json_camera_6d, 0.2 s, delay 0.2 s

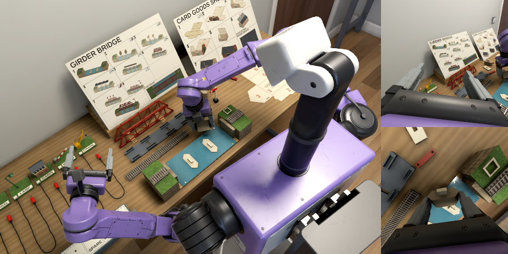R 48 -10 1113, 26 56 79, 97 -18 -18, 67. L -285 75 823, -11 -74 66, 96 9 27, 94. Base. Camera 964, -9 -58 -81
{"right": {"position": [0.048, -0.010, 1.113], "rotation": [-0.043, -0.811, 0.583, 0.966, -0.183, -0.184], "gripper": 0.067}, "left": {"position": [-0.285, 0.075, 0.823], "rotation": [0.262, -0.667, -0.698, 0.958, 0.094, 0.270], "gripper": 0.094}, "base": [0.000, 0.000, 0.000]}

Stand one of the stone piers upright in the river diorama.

{"right": {"position": [0.042, -0.001, 1.105], "rotation": [-0.383, -0.817, 0.431, 0.910, -0.414, 0.024], "gripper": 0.055}, "left": {"position": [-0.285, 0.075, 0.823], "rotation": [0.262, -0.667, -0.697, 0.958, 0.094, 0.270], "gripper": 0.094}, "base": [0.000, 0.000, 0.000]}
